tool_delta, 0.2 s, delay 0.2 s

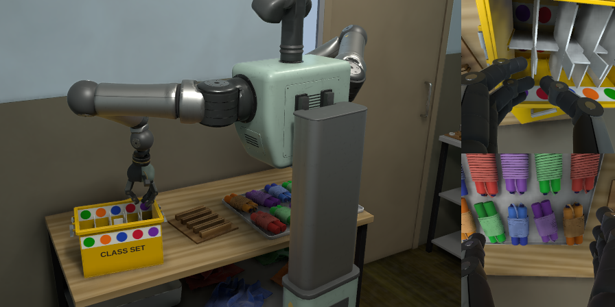R 211 687 1885, 0 100 0, -83 0 -56, 126, tips 0 -75 145, 23 74 147, 0 74 147, -23 74 147. L -320 741 1549, -12 99 11, -94 -8 -33, 5, tips 0 11 145, 23 -21 146, 0 -12 144, -23 -21 146. Base. Camera 963, 0 35 94, 100 1 0

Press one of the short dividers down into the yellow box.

R499500500 L498500498500500500513t500508499i500501500m500495502r500501500 B500500500
